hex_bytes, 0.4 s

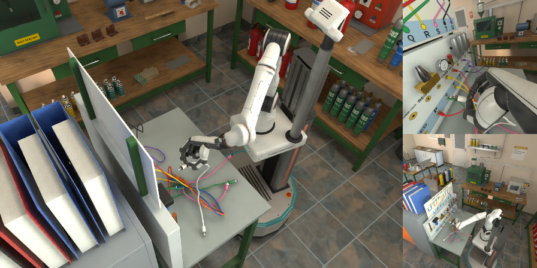R -45 1159 785, -49 73 -48, -64 7 76, 0, tips 26 58 155, 28 77 157, 10 64 89, -15 61 80, -31 60 72. Base. Camera 1409, 1 77 64, 100 -1 0

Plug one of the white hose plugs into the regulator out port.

89AA8CB356236E48FFFFF800800800800800800800800800800800800800800800800800800
